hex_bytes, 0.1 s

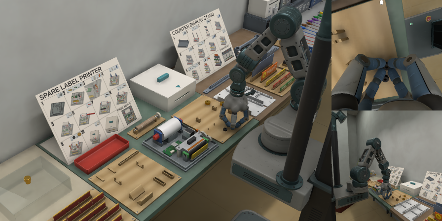R 313 1111 1478, 0 100 0, -18 0 -98, 14, tips 0 -17 157, 17 0 157, 0 17 157, -16 0 157. Base. Camera 1130, 1 58 82, 100 -2 0

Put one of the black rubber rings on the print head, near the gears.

7D482F737800800800EB8800800800800800800800800800800800800800800800
